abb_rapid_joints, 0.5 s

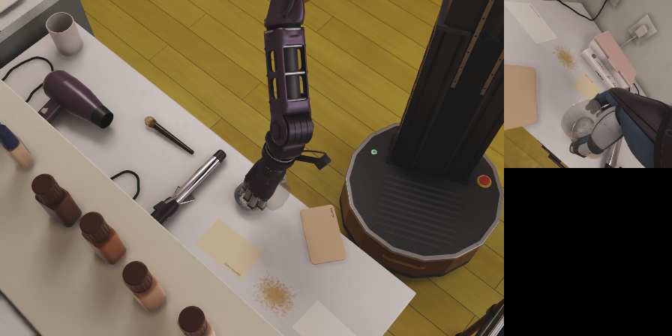R joints 68 57 -106 77 -123 45 -119, 488 -376 93, -29 -1 -96, 90 -36 -26, 57, tips 12 5 105, 17 74 106, 4 75 105, -10 74 102, -23 71 92. Torso joints 857. Camera 992 -213 1192, -44 -18 -88, -32 95 -3
MoveAbsJ [68.0,57.0,-106.4,77.0,-123.1,45.3,-119.2], vmax, fine, tool0;
g_MoveTo 57.4;
Set_thumb [12.2,4.8,104.6];
Set_index [17.3,74.2,105.5];
Set_middle [3.9,75.2,105.4];
Set_ring [-10.3,73.9,102.3];
Set_little [-22.7,71.5,91.7];
Set_torso [856.5];

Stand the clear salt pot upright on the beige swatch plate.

MoveAbsJ [61.9,61.7,-101.0,80.1,-116.8,25.8,-116.8], vmax, fine, tool0;
g_MoveTo 42.6;
Set_thumb [11.9,20.7,103.6];
Set_index [17.7,64.6,105.5];
Set_middle [3.3,69.6,104.4];
Set_ring [-10.5,71.3,102.3];
